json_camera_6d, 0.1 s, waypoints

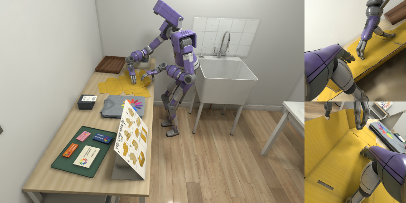R -200 -223 1956, -4 80 60, 30 58 -75, 96, tips 15 -36 106, 21 130 108, 4 133 106, -13 131 104. L -51 -217 1869, -36 79 49, 90 16 40, 96, tips 15 12 123, 21 -102 125, 4 -106 125, -13 -107 121. Base. Camera 1796, 3 -80 -60
{"right": {"position": [-0.200, -0.223, 1.956], "rotation": [0.952, -0.148, 0.268, 0.302, 0.582, -0.755], "gripper": 0.096, "thumb": [0.015, -0.036, 0.106], "index": [0.021, 0.130, 0.108], "middle": [0.004, 0.133, 0.106], "ring": [-0.013, 0.131, 0.104]}, "left": {"position": [-0.051, -0.217, 1.869], "rotation": [-0.234, -0.585, 0.777, 0.904, 0.163, 0.395], "gripper": 0.096, "thumb": [0.015, 0.012, 0.123], "index": [0.021, -0.102, 0.125], "middle": [0.004, -0.106, 0.125], "ring": [-0.013, -0.107, 0.121]}, "base": [0.000, 0.000, 0.000]}

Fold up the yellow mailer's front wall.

{"right": {"position": [-0.201, -0.215, 1.971], "rotation": [0.956, -0.153, 0.251, 0.289, 0.647, -0.706], "gripper": 0.096, "thumb": [0.015, -0.036, 0.106], "index": [0.023, 0.130, 0.107], "middle": [-0.001, 0.108, 0.117], "ring": [-0.012, 0.131, 0.105]}, "left": {"position": [-0.051, -0.217, 1.869], "rotation": [-0.240, -0.585, 0.775, 0.905, 0.153, 0.396], "gripper": 0.096, "thumb": [0.015, 0.012, 0.123], "index": [0.021, -0.105, 0.124], "middle": [0.004, -0.106, 0.126], "ring": [-0.013, -0.107, 0.121]}, "base": [0.000, 0.000, 0.000]}
